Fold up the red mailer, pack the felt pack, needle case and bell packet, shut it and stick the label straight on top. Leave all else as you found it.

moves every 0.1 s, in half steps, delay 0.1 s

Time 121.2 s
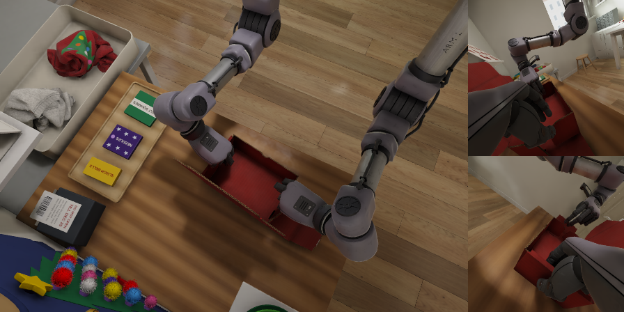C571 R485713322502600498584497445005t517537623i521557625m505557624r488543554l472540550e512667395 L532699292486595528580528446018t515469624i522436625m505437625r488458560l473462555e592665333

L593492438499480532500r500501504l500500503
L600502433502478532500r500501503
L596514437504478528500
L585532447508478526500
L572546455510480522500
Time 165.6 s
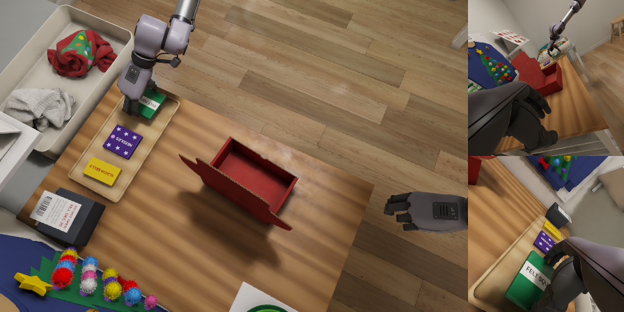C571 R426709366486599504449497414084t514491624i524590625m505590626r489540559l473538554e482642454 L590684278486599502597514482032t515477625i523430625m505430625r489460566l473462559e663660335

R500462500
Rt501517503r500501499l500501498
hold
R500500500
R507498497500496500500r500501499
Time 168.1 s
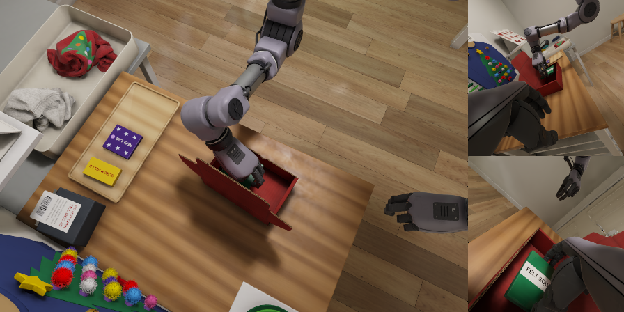C571 R500705307495599487583496444084t513491623i524589625m505590625r488543556l472540551e526668389 L590684278486599502597514482032t515477625i523430625m505430625r489460566l473462559e663660335

R500560500
R499532502
R499514502
hold
hold
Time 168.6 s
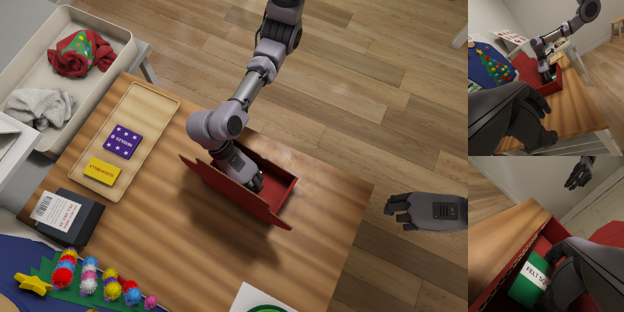C571 R500718307495599486583497444084t513490623i524589625m505590625r488543556l472540551e526669390 L590684278486599502597514482032t515477625i523430625m505430625r489460566l473462559e663660335

Rt501508502i500495500m500496500
Rt501500500i500500501m500500501
Rt500499500i500501500m500501500
hold
Rt500501500i500501499m500501499
Rt500501500i500501500m500501500
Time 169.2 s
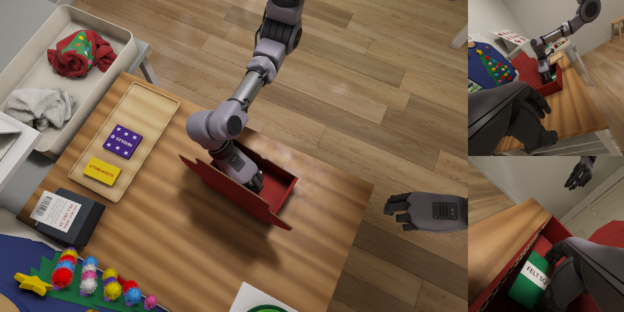C571 R500718307495599486583496444089t513487623i525591625m505592625r488543556l472540551e526669390 L590685278486599502597514482032t515477625i523430625m505430625r489460566l473462559e663660335

Rt500497499i501505500m500505500
Rt502498500i501513500m500512500r500498505l500499504
R502502501t502499500i501514499m500513500r500499505l501498505
Rt502502501i501511499r500500506l501498506
Rt502503501r500499506l500499505
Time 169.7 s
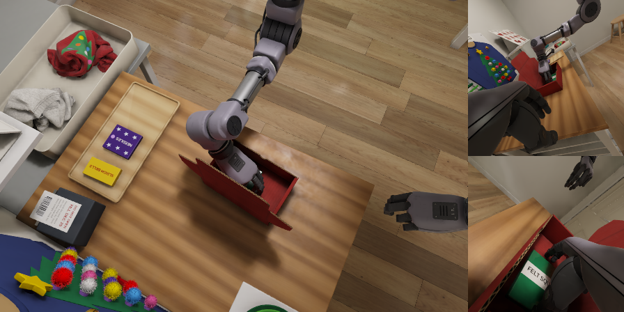C571 R500719307495599486583496444096t513485622i526604624m505605625r488541560l473538555e525669390 L590684278486599502597514482032t515477625i523430625m505430625r489460566l473462559e663660335

Rt503503501i500501500
Rt503503501
Ri500499501r500500501
R500500500r500500501
R500498500t501503501
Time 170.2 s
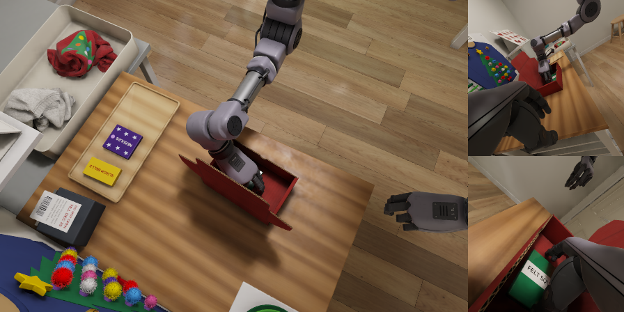C571 R500719307495599487583497444096t515487623i526606624m505606625r489540565l473538559e526669390 L590684278486599502597514482032t515477625i523430625m505430625r489460566l473462559e663660335

R500480500
R499448502
R497416501t499500500
R496398502t499498500
R482406514500502500500
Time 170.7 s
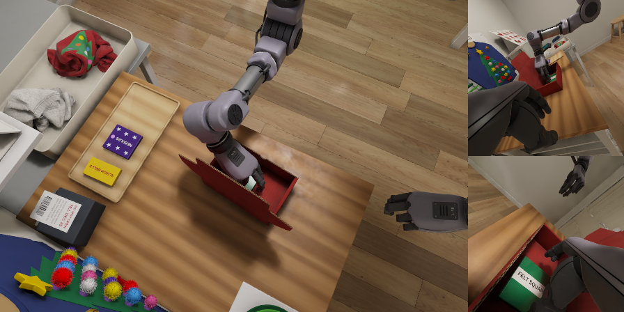C571 R500706308495599486583496444096t516489623i526604625m505606625r489540566l473538559e526669390 L590684278486599502597514482032t515477625i523430625m505430625r489460566l473462559e663660335

R456430536500506500500
R450462542503506499500
R471486527
hold
R501502498
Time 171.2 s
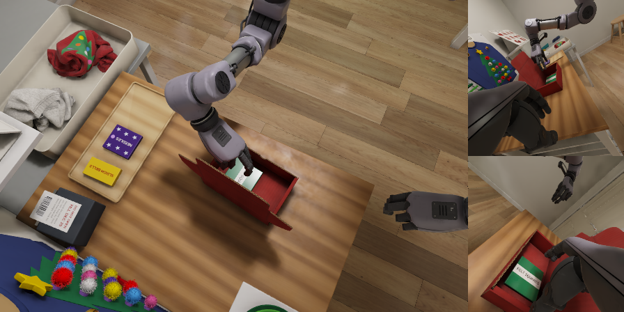C571 R492693314494599487581497441096t515488623i526604625m505606625r489540566l473538559e516669395 L590685278486599502597514482032t515477625i523430625m505430625r489460566l473462559e663660335

hold
hold
hold
R498500499
R497500501
hold
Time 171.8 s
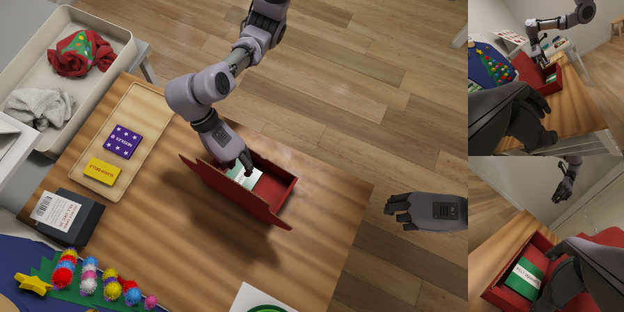C571 R492694314495599487581497441096t515488623i526604625m505606625r489540566l473538559e516669395 L590684278486599502597514482032t515477625i523430625m505430625r489460566l473462559e663660335

hold
hold
R482500536497526501500t500503501i500498500m500498500
R465500572496552502500t500504501i500499500m500499500
R451502590496564502500t500510503i500496501m500495501r500500499l500500499
R445500577496564502500t500501500i500502499m500497500r500499500l500500501
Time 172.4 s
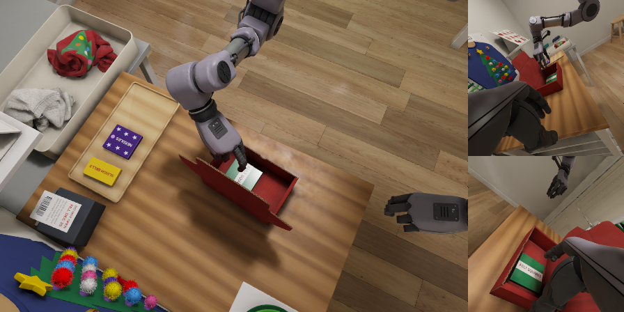C571 R488694321492599487569497428096t515490624i525600626m505605625r489540566l473538559e514670408 L590684278486599502597514482032t515477625i523430625m505430625r489460566l473462559e663660335

R434498560496562502500m500498500r500500501
R422498550497558501500r500500501l500500501
R400500537498552499500
R380502522500546500500
R359502511500542500500
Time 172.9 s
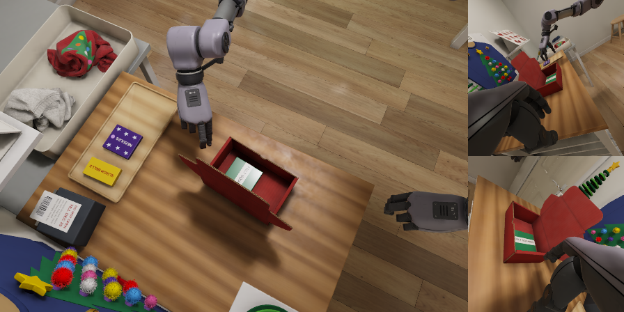C571 R470693337485599491523495403094t515491624i525597627m505602625r489540567l473538560e501661437 L590685279486599502597514482032t515477625i523430625m505430625r489460566l473462559e663660335

R350502503501542498500
R342502496501542498500
R348502491500542500500
R359504488500544500500
R381504487502542501500
